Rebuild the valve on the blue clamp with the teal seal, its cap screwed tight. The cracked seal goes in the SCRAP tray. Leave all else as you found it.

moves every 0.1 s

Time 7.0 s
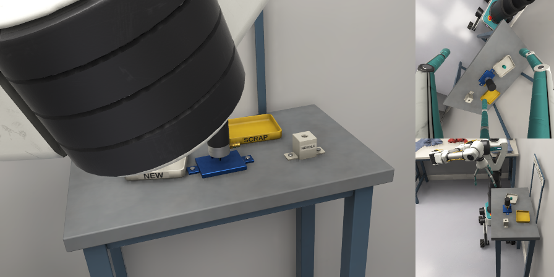C527 R488554398483597516465479591175t500404700i583548700m417548700e489511303

R509489500491502491500e498474511
R507489499492502491500e497477509
R506489499493502492500e496478507
R505491499494502493500e496481506
R505492499495502494500e496484504
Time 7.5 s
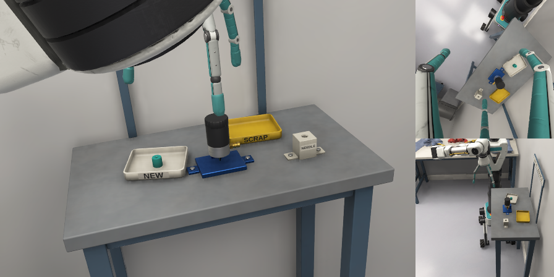C527 R492550397495600505467494594175t500404700i583548700m417548700e488501308

R504493499496502495500e497489502
R502494499497501496500e498493502
R501496500498501498500e498494502
R500497500e499498500
hold
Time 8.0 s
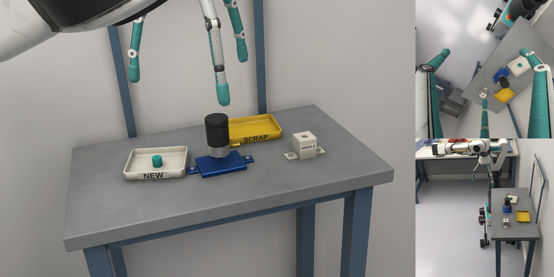C527 R494549396500600500468499595175t500404700i583548700m417548700e487496310

hold
hold
hold
hold
R498498501
R497498502
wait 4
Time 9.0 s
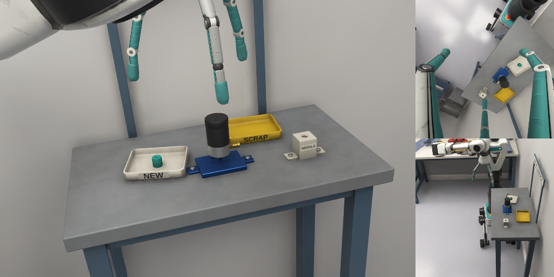C527 R494548396500600500468499595175t500404700i583548700m417548700e487496310

R499499507499499499500t500504500i497498500m503498500
R499499515499498499500t500509500i492495500m508495500
R500499528499497499500t500512500i490494500m510494500
R501499538500497500500t500511500i490495500m510495500
R501499545500497500500t500511500i490495500m510495500
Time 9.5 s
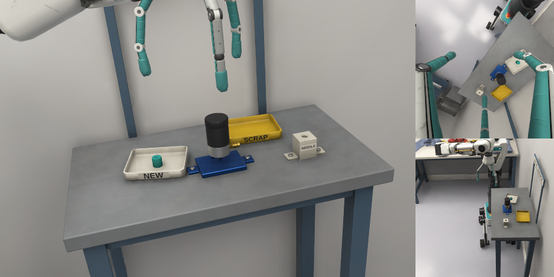C527 R495548405500600499465501594149t500419700i570541700m430541700e489495317

R501500549500497500500t500511500i491495500m509495500
R501501551500497499500t500511500i491494500m509494500
R501503551500497499500t500511500i491494500m509494500
R501509550501497500500t500511500i490494500m510494500
R501516547501497500500t500511500i490495500m510495500
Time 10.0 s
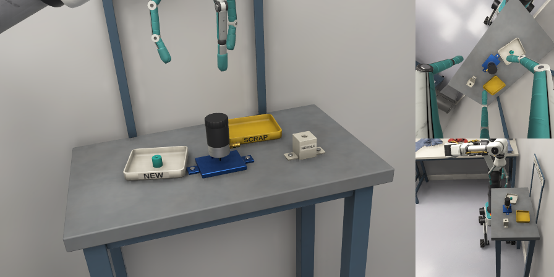C527 R496550425500600499461501592113t500438700i555531700m445531700e492494337

R501526541501497500500t500511500i490495500m510495500
R501534534500497499500t500511500i490494500m510494500
R500541526500497499500t500511500i490494500m510494500
R500545519500497499500t500512500i490494500m510494500
R500543512501497500500t500512500i490494500m510494500
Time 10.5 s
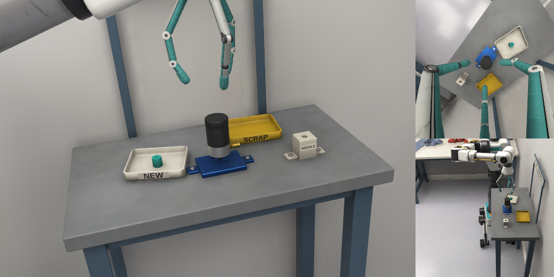C527 R497566437500600499457501590075t500457700i539522700m461522700e494500349

R499539507501497500500t500512500i490494500m511494500
R499531504501497500500t500504499i495497499m505497499
R498523502500497500500t500514497i482490496m518490496
R498513501t500502500i497498500m502499500
Rt500510499i489494498m511493498
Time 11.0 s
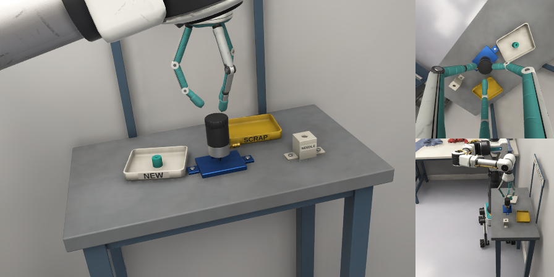C527 R497577439500600499454501589044t500470699i524514698m476514698e496506350

Rt500495502i506504502m494503502
R499500501t500495501m495503501
hold
hold
R499509501501508500500i501500500e501503497
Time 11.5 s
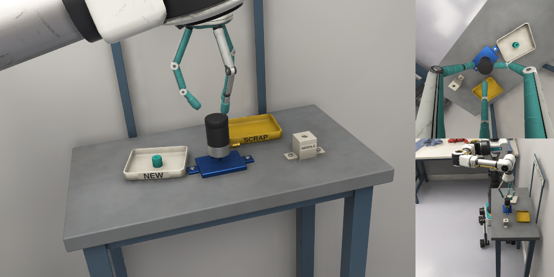C527 R497577439500600499454500589054t500466700i528517700m471517699e496507350

R498519502501516500500e501504497
R499523502501522500500e502507500
R499520501500523499500t500503500i497498500m502499500
R499514501500517499500t500505500i496497500m504498500
R499508501t500505500i495497500m504498500
